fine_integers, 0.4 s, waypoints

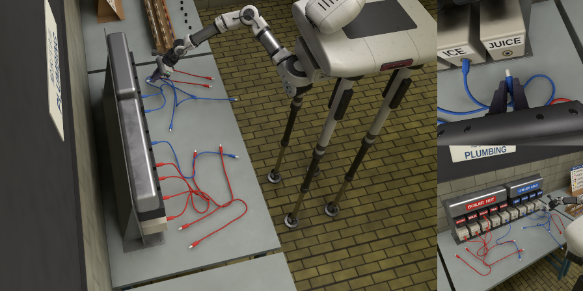R 832 -357 88, 65 2 -76, 5 -100 2, 12. Base. Camera 936 1148 1640, -17 -55 -82, -97 25 3
83223,-35674,8807,29467,851,10840,1233,0,0,0

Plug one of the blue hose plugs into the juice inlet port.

85082,-35855,8347,29264,215,10819,26,14,-1,2
